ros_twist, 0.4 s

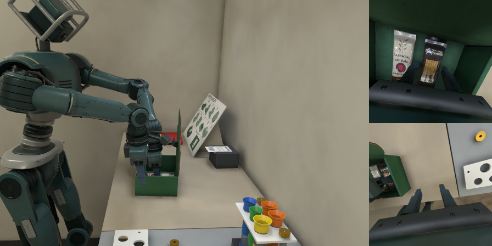R 460 -292 991, 7 17 -98, 10 -98 -17, 45. L 483 -67 882, 13 1 -99, 10 -100 1, 57. Base. Camera 617 -1209 1403, -3 97 -24, 100 5 5

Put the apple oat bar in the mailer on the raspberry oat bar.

right_twist: {linear: {x: 0.000, y: 0.000, z: 0.000}, angular: {x: 0.00, y: 0.00, z: 0.00}}
right_gripper: {position: 0.045}
left_twist: {linear: {x: -0.015, y: 0.051, z: 0.168}, angular: {x: 0.00, y: 0.00, z: 0.00}}
left_gripper: {position: 0.057}
cmd_vel: {linear: {x: 0.000, y: 0.000}, angular: {z: 0.000}}
